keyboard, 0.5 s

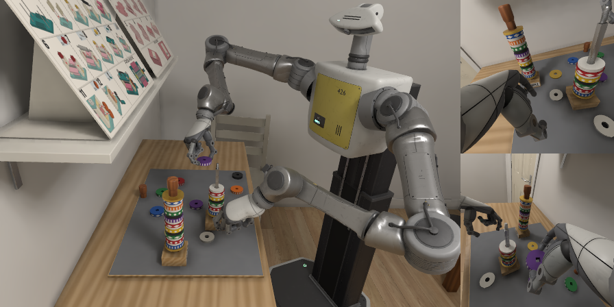R -65 502 967, 28 94 -21, -69 4 -72, 30, tips 14 18 124, 17 81 124, 7 49 68, -11 46 60. L 36 604 752, -5 94 34, 96 -4 27, 39, tips 13 -13 128, 16 -89 129, 7 -47 80, -11 -43 71. Base. Camera 1569, 2 44 90, 100 -5 0

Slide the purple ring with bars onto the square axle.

R> d10 r49 s66 q16 x15
